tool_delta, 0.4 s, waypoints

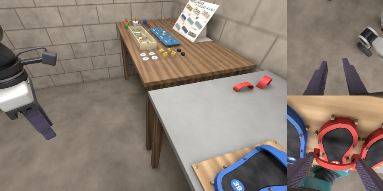R 434 358 -112, -64 75 -18, 27 0 -96, 97. L -267 325 227, 1 100 0, 61 -1 -79, 35. Base. Camera 439, 0 66 75, 100 0 0

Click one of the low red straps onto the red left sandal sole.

R509499506500500500490 L500500500 B500500500
